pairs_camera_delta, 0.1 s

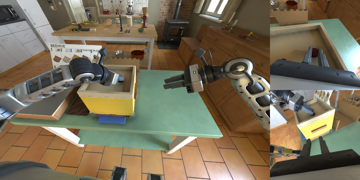R 143 -28 399, -79 18 58, 32 -69 65, 28. L -79 -65 474, 41 -1 91, 84 39 -38, 21. Base. Head 9 46. Camera 513, 0 -69 -72

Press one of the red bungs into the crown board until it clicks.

R: position x=+0 y=+0 z=+0 | L: position x=+0 y=-1 z=-1 rotation rx=-0.4 ry=-0.1 rz=+0.1 grip=-20 | base forward=+0 left=+0 turn_left=+0.0 | head pan=-0.1 tilt=+0.0
